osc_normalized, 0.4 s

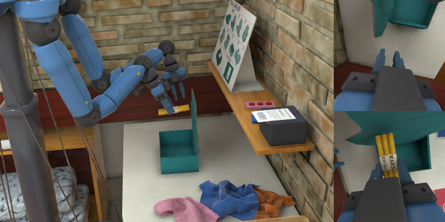R 468 84 211, 44 -1 -90, 0 -100 1, 42. L 516 231 202, 20 -17 -96, -98 0 -21, 24. Base. Camera 445 -1567 946, 0 91 -41, 100 -3 -6

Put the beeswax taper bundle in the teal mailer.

[0.042, 0.008, -0.511, -0.008, 0.146, -0.011, 0.22, 0.000, 0.000, 0.000, 0.000, 0.000, 0.000, 0.48, 0.000, 0.000, 0.000]
